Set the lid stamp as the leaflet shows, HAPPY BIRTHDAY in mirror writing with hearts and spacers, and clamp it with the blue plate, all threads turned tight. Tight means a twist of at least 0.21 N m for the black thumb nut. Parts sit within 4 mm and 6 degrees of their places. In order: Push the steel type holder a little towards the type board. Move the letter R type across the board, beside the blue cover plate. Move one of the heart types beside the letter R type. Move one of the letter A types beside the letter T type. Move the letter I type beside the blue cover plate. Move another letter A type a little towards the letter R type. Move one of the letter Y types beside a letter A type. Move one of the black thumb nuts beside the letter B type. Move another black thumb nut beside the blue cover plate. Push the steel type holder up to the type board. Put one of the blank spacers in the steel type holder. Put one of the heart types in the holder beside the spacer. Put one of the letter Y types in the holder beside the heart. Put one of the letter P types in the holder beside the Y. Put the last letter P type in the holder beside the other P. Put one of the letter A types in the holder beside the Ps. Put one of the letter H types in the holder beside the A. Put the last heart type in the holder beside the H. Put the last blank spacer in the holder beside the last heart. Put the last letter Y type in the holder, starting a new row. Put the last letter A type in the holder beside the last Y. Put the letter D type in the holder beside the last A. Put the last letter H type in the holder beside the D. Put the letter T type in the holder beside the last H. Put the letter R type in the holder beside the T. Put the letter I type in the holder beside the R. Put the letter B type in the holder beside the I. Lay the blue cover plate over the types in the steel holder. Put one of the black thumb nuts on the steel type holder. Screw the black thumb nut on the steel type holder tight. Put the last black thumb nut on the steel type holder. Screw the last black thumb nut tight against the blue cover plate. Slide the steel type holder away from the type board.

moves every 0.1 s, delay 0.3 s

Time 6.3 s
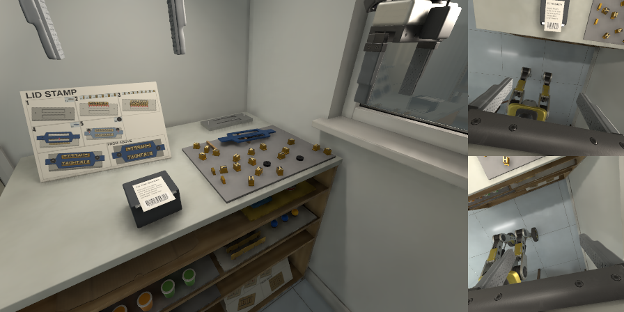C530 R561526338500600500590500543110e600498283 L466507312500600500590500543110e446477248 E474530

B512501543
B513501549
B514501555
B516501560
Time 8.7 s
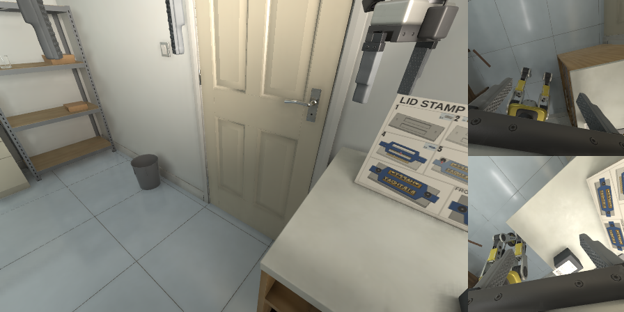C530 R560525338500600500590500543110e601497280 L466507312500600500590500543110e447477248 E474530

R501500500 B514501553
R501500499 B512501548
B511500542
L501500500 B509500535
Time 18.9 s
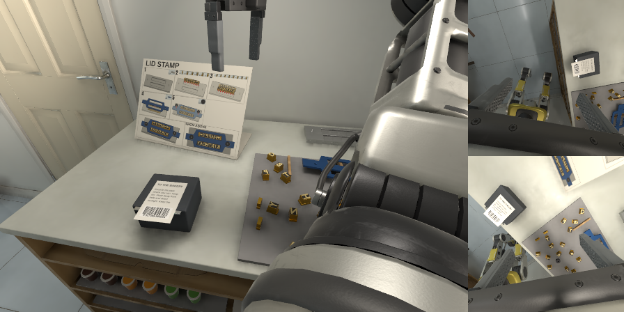C535 R498524356500600500558500581110e562496326 L428505288500600500558500581110e442475223 E445535

B500500555
L501500500 B500500547
R501500500 B500500538
B500500529
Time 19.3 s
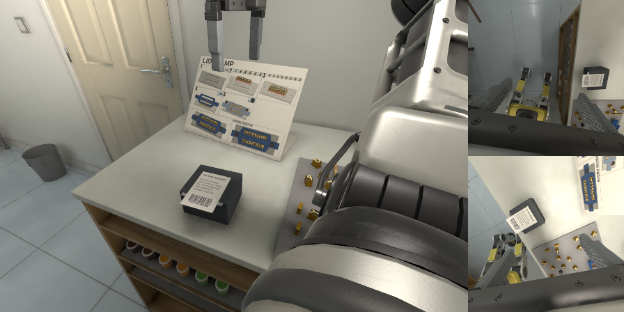C535 R498524356500600500558500581110e561496326 L428505288500600500558500581110e442475222 E445535

R501500500 B500500519
R501500500 L501500501 B500500509
R502500500 B507500502
B521500499
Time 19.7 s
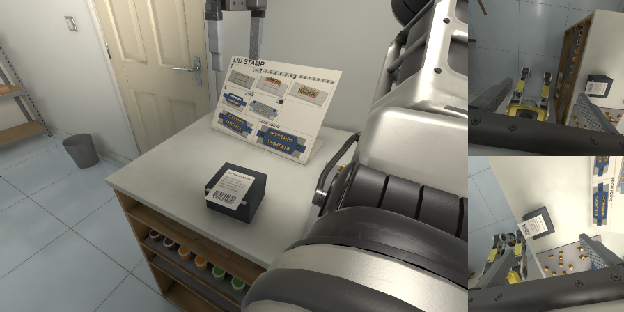C535 R498524356500600500558500581110e560496327 L428505288500600500558500581110e442475222 E445535

B536500499
B544500500
B543500500
B532500500
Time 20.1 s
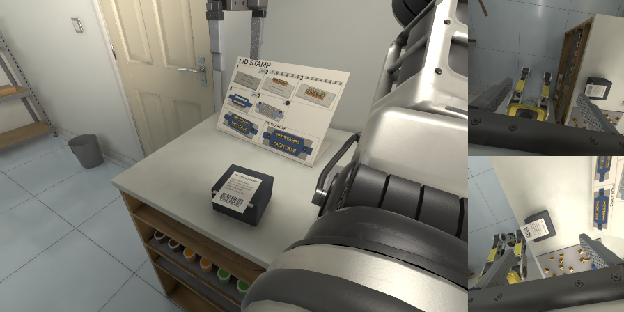C535 R499523356500600500558500581110e560496327 L428505288500600500558500581110e443475221 E445535

B515500500
B502500496
B497500487
B498500476
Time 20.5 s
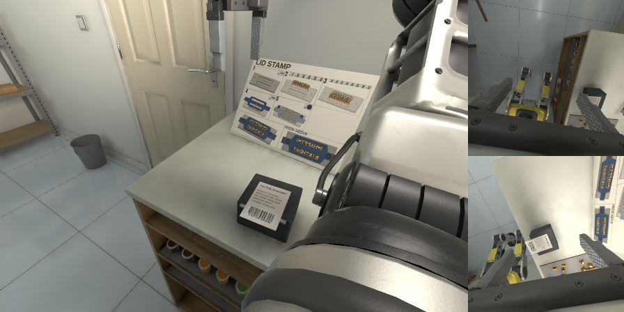C535 R499524356501600500558500581110e560496327 L428505288500600500558500581110e442475221 E445535

B499500465
R500501501 L500500501 B500500456
R502500500 B500500447
B501500440
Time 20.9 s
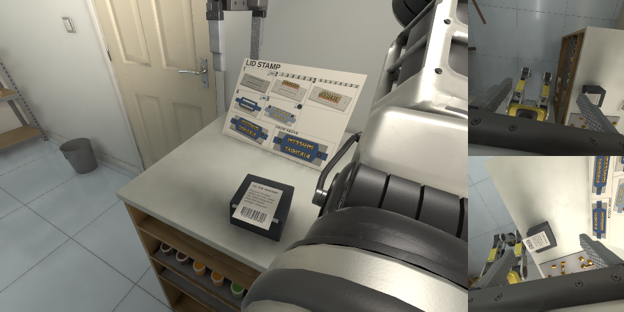C535 R499524356500600500558500581110e558496328 L428505288500600500558500581110e442475221 E445535

B500500433
L500500501 B500500428
R501500500 L501500500 B500500424
L501500500 B500500421
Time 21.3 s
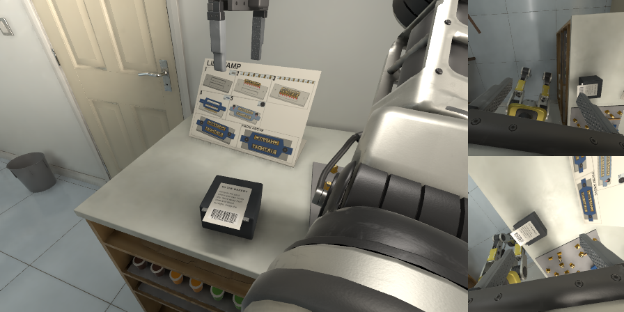C535 R499524356500600500558500581110e559496327 L429505288500600500558500581110e442475222 E445535

B500500419
B499500420
B499500422
B500500425
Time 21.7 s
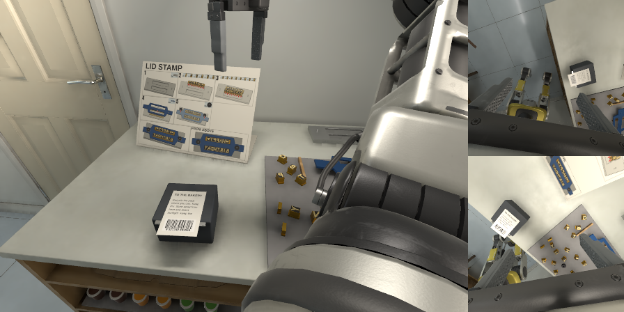C535 R499524356500600500558500581110e556496329 L429505288500600500558500581110e442475220 E445535

B500500429
B500500434
B500500441
B500500449
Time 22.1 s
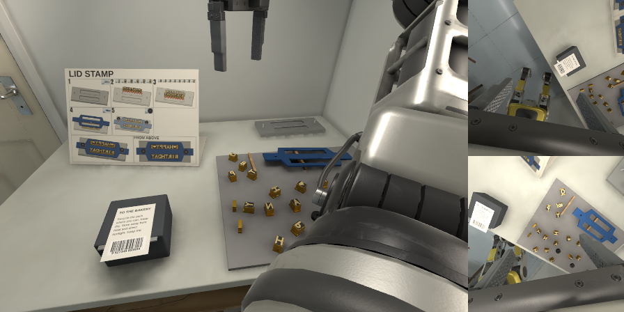C535 R499524356500600500558500581110e557496329 L429505288500600500558500581110e442475220 E445535

R499500500 B499500458
B499500468
L500500499 B500500478
R498500500 L499500499 B500500488
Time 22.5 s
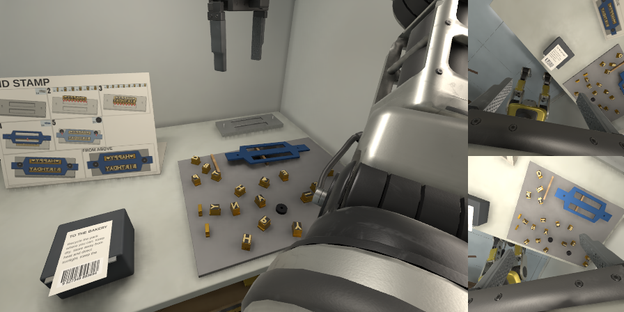C535 R499524356500600500558500581110e558496328 L429505288500600500558500581110e442475221 E445535

hold
hold
hold
hold
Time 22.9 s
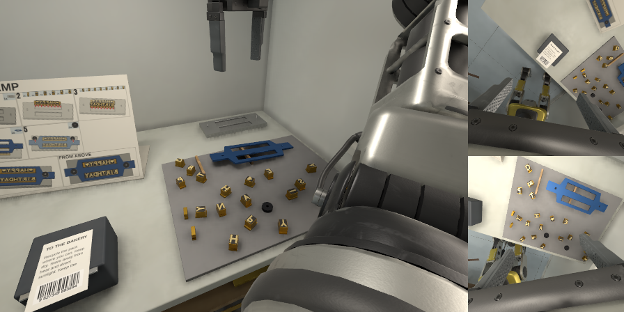C535 R499524356500600500558500581110e559496327 L429505288500600500558500581110e442475221 E445535

R500502500500506500500
R500504500500514500500
R500507499500525500500
R500511499500535500500
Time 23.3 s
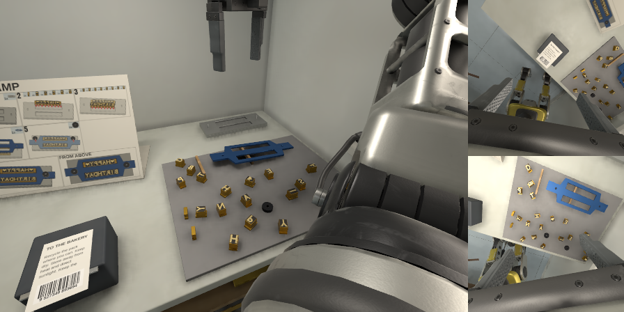C535 R499524356500600500559500581110e559496327 L429505288500600500558500581110e442475221 E445535

R500515499500543500500e505490489
R501518499500547500500e505488487
R501520499500548500500e505492490
R501521499500548500500e504495493
